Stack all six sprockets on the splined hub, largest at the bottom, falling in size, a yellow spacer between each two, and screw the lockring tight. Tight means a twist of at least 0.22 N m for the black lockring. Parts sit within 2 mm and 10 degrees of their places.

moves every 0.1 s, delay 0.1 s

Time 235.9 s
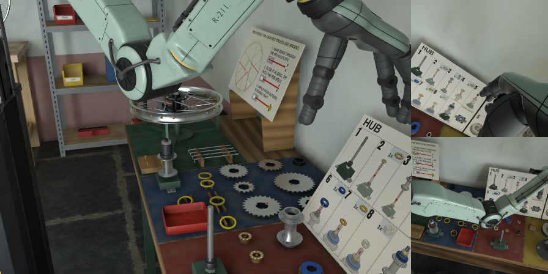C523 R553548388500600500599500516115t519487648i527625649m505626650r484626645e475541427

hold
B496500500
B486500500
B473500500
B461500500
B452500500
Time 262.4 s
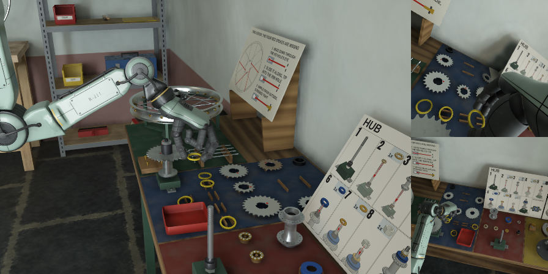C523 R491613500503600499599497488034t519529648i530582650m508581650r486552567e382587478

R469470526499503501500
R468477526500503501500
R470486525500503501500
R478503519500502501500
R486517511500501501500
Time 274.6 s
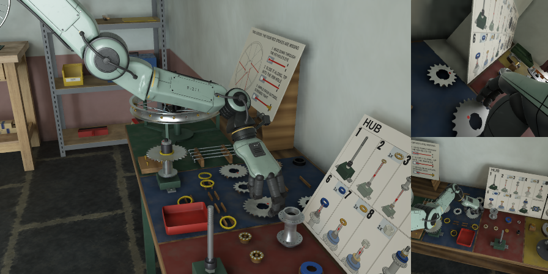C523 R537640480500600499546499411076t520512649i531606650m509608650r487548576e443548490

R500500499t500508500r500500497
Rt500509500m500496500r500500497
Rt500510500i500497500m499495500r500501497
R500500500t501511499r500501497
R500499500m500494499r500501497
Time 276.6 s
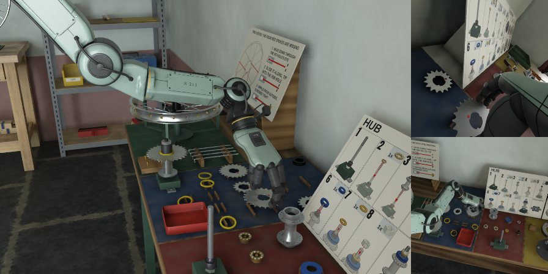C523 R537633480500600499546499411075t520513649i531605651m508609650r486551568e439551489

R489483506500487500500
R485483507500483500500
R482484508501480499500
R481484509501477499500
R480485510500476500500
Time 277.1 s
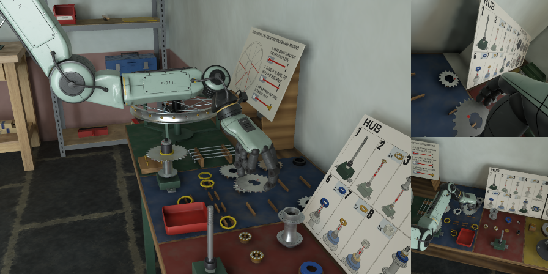C523 R530623484501600499571499429075t520513649i531605651m508609650r486551568e422560486

R480486511500475500500
R479488511501475500500
R479488511501475500500
R480488510501475500500
R480489510501475500500
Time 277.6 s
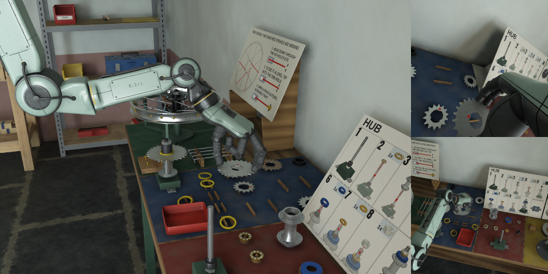C523 R518616490502600500595498470075t520513649i531605651m508609650r486551568e404567482

R480490511501475500500
R480490511501475501500
R480490511501475501500
R480490510501475501500
R479491510501475501500
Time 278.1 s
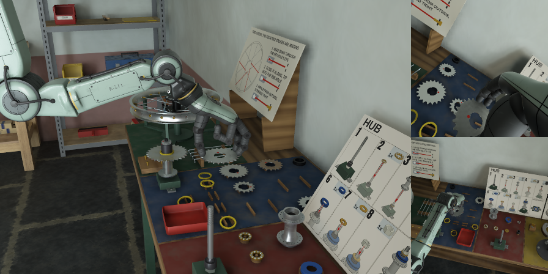C523 R507610496501600501598498518075t520513649i531605651m508609650r486551568e394568479

R479492511501475501500
R480492511501475501500
R480492511501474501500
R480493510501474501500
R480493510500475502500
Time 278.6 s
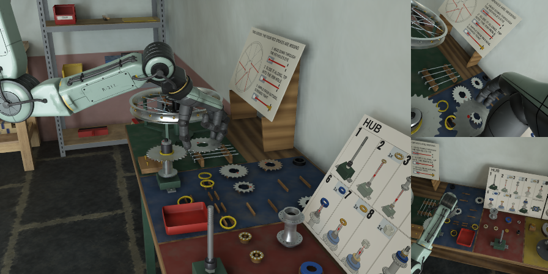C523 R496605502501600502579498562075t520513649i531605651m508609650r486551568e391569478

R480493511500475502500
R480494511501475502500
R480495511501475502500
R480495511500475502500
R480496511500475502500
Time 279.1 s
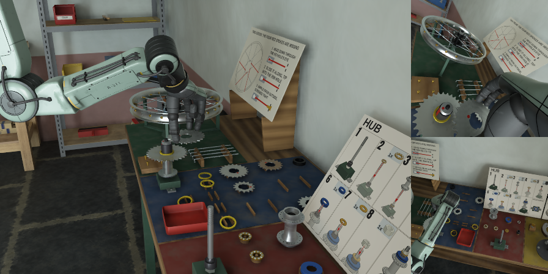C523 R485602508500600502541499591075t520513649i531605651m508609650r486551568e394568478

R480497510500475502500
R481499510500476502500
R483501510500478502500
R486506508500482502500
R489511506500487501500
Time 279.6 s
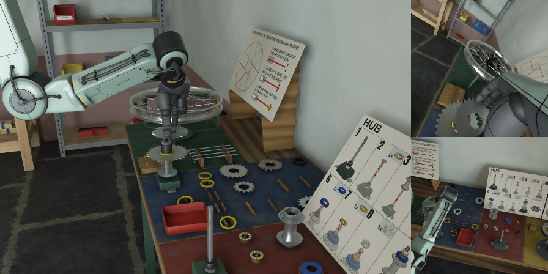C523 R474601513498600501498499600075t520513649i531605651m508609650r486551568e398568479

R494514503500493501500
R498514501
R500508500
R500502500
hold
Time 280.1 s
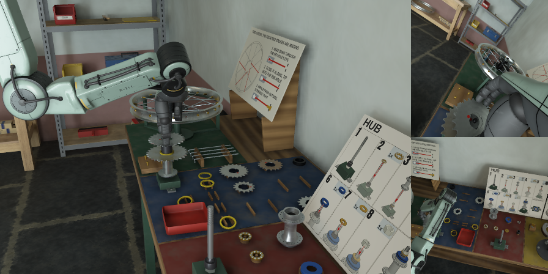C523 R472607515497600500489499599075t520513649i531605651m508609650r486551568e399568479

hold
R499501500501499500500
hold
R500502499
R500504500
R500504500
R500504500
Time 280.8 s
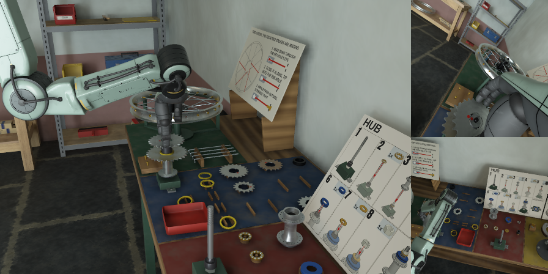C523 R472608514497600501488498599075t520513649i531605651m508609650r486551568e398568479

R500504500
R500504500
R500504500
R499504500
hold
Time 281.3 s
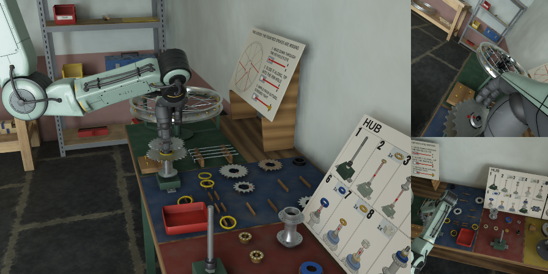C523 R472611515497600501488499599075t520513649i531605651m508609650r486551568e398568479

R500500500
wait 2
R500503500
R500506500
R500506500
R500506500
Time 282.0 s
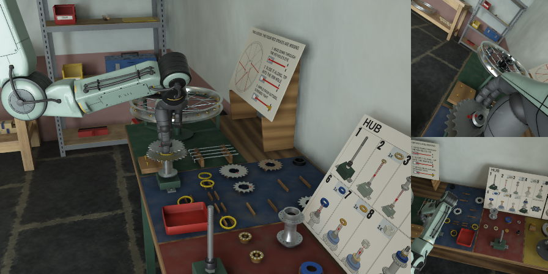C523 R472613515497600501488499599075t520513649i531605651m508609650r486551568e398568479

R500507500
R500506500
R500503500
hold
hold
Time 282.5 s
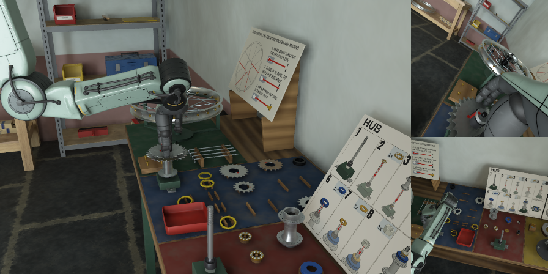C523 R472616515497600501488499599075t520513649i531605651m508609650r486551568e397568479

R499500500r500501500
Rt500504500i499500500m500497500r500500502
Rt500492501i500506500m500503500r500499506
Rt500484500i500511499m500507500r500496509
Rt500482499m500508500r500497509
Rt500487499m500505500r500499506
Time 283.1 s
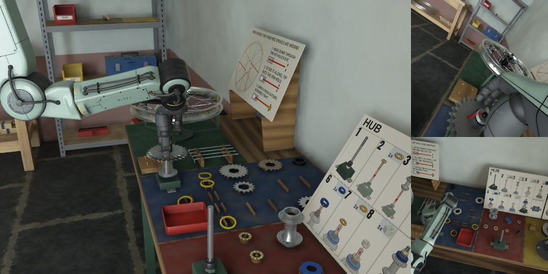C523 R472616515497600501488499599086t519506650i531611650m508612650r487549573e397568479

Rt500495500i500502500r500501503
Rt500499500
Rt500502500
hold
R500499500
R501498500
R501497500
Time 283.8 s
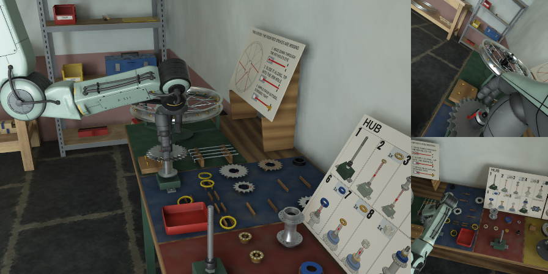C523 R472616515497600501488499599101t519496649i531617650m508616650r487549579e397568479

R500494500
R499492500
R499494500
R500498500
hold
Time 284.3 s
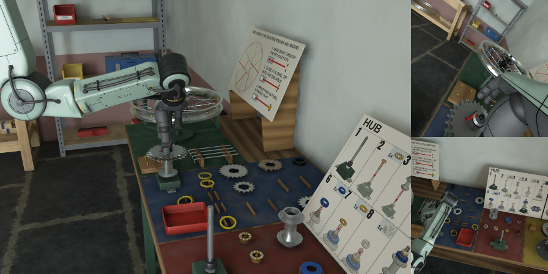C523 R472613515497600501488499599101t519496649i531617650m508616650r487549579e397568479

hold
R503493501500507500500t500502500i500498500m500498500
R506487502500514500500t500506500i500494500m500495500
R508485503500520500500t500509500i500491500m500492500
R510487504500525500500t500510500i500490500m500490500
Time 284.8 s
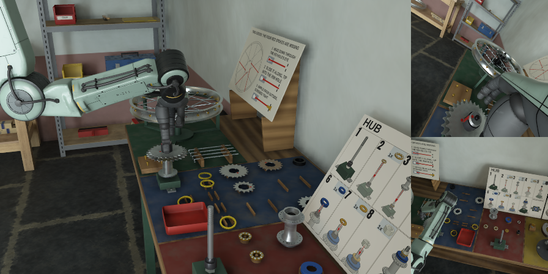C523 R473610515497600501498499600097t520499649i531614650m508614650r487549579e396568479

R512488505500528499500t500511500i500489500m500489500
R512490505500529499500t500511500i500489500m500489500
R513491505500530499500t500511500i500489500m500489500
R513493505500530499500t500510500i500489500m500489500
R513494506500530499500t500510500i500489500m500489500
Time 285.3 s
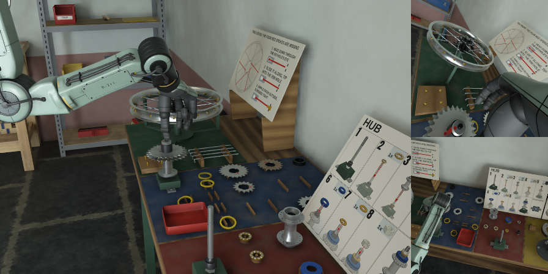C523 R480604517498600502549499587064t520515649i531597650m508598650r487549579e388569479

R512496506499531499500t500509500i500489500m500489500
R513497505499531499500t500509500i500495500m500495500
R513499505499530499500t500502500i500495500m500495500
R513501506499530499500t500503500m500497500
R513504506499530499500i500499500m500498500
